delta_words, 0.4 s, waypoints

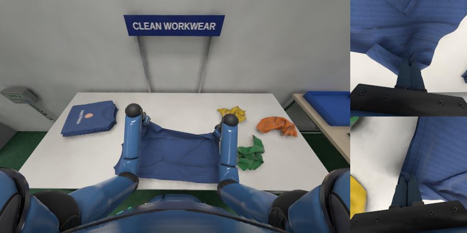R 279 728 390, 0 100 9, -87 4 -49, 6. L -195 657 449, 0 95 30, -98 -6 20, 4. Base. Head 0 52. Camera 1621, 0 79 62, 100 0 0

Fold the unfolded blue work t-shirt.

R down 10 away 40 tipaway 2 open 1 L down 10 away 60 tipaway 1 close 4 B500500500
